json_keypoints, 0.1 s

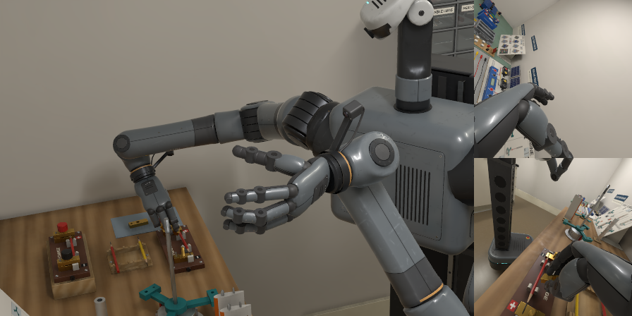R 80 -654 847, -20 13 -97, 55 83 0, 10, tips 17 33 123, 24 58 124, 6 61 124, -14 43 56. L 528 -11 1339, 59 -79 17, -80 -55 23, 96, tips 17 13 122, 29 -106 123, 6 -107 125, -18 -107 121. Base. Camera 1267 658 1819, -68 -61 -41, -65 76 -6
{"right": {"points": [103.4, -669.2, 963.8, 71.4, -665.9, 847.2, 87.9, -641.2, 847.2], "thumb": [16.6, 33.0, 123.1], "index": [24.5, 57.6, 123.6], "middle": [5.6, 60.8, 124.2], "ring": [-13.6, 43.0, 56.0]}, "left": {"points": [457.6, 84.1, 1318.3, 481.4, -42.6, 1352.2, 574.8, 21.0, 1325.8], "thumb": [16.8, 12.6, 122.0], "index": [29.1, -106.0, 123.5], "middle": [5.6, -106.9, 124.6], "ring": [-18.0, -107.0, 121.0]}, "base": [0.0, 0.0, 0.000]}

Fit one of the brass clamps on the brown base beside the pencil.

{"right": {"points": [111.4, -664.0, 945.3, 80.5, -655.4, 829.2, 91.8, -638.5, 829.2], "thumb": [15.7, 47.0, 119.1], "index": [23.7, 52.8, 122.0], "middle": [5.6, 52.3, 120.4], "ring": [-13.5, 43.1, 56.0]}, "left": {"points": [456.9, 84.5, 1318.4, 480.6, -42.2, 1352.4, 574.0, 21.4, 1326.1]}}
